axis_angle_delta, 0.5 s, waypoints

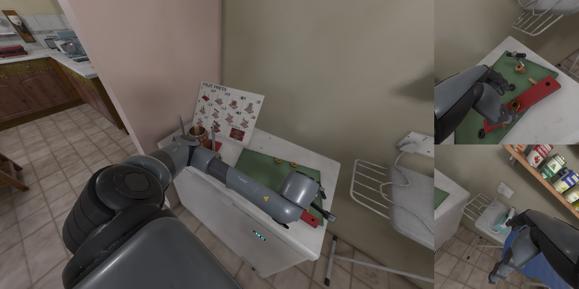R 467 -414 364, 0 0 -100, 100 0 0, 96, tips 17 -13 122, 29 106 123, 6 107 125, -18 107 121. L 487 15 74, -1 0 -100, -100 -3 1, 44, tips 16 -16 123, 26 -77 125, 6 -77 125, -15 -77 121. Base. Head 42 43. Camera 112 55 592, 54 48 -69, 67 -75 0

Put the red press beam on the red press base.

right position: 0.0 0.0 0.0
left position: 0.0 -0.1 -4.6; rotation: -0.05 -1.00 0.00 0.7; gripper: 4.4; thumb: 0.0 0.0 0.0; index: 0.0 0.0 0.0; middle: 0.0 0.0 0.0; ring: 0.0 0.0 0.0
head: -0.1 0.0
